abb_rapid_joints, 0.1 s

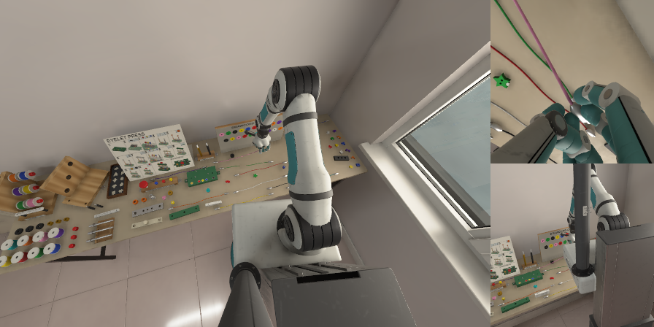R joints -4 52 102 -4 26 92, 581 33 127, 1 -3 -100, 10 -99 3, 25, tips 0 28 100, 16 -5 147, 11 13 146, -10 13 146, -16 -5 147. Torso joints 869. Base. Camera 9 181 997, 48 -4 -88, -8 -100 0
MoveAbsJ [-4.4,51.7,101.7,-4.0,25.8,92.4], vmax, fine, tool0;
g_MoveTo 24.8;
Set_thumb [0.0,27.9,100.4];
Set_index [15.6,-5.0,146.7];
Set_middle [11.2,12.8,146.3];
Set_ring [-10.2,12.6,146.5];
Set_little [-15.6,-5.0,146.7];
Set_torso [868.7];
Set_base [0.0,0.0,0.0];

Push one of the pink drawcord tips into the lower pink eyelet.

MoveAbsJ [-7.2,45.1,104.6,-7.4,29.7,88.1], vmax, fine, tool0;
g_MoveTo 9.6;
Set_thumb [0.0,27.9,100.8];
Set_index [15.5,-4.9,146.7];
Set_middle [-0.9,12.0,142.0];
Set_ring [1.9,11.3,141.8];
Set_little [-15.5,-4.9,146.7];
